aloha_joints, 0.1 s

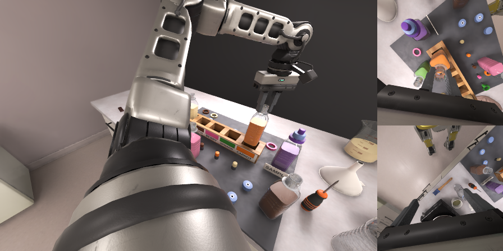R joints 137 26 -96 97 -47 100 -108, 340 -72 380, 0 0 -100, 0 100 0, 110. L joints -27 129 20 92 -55 78 -90, 433 398 236, 0 0 -100, -97 24 0, 25. Torso joints 475. Base. Head 74 37. Camera 64 84 463, 22 77 -60, 96 -28 0
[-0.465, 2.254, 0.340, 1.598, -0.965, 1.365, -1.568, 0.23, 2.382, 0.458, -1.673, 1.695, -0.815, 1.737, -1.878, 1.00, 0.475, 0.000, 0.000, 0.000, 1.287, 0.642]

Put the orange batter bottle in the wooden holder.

[-0.486, 2.246, 0.330, 1.618, -0.981, 1.327, -1.550, 0.01, 2.382, 0.460, -1.673, 1.696, -0.815, 1.737, -1.878, 1.00, 0.476, 0.000, 0.000, 0.000, 1.285, 0.642]
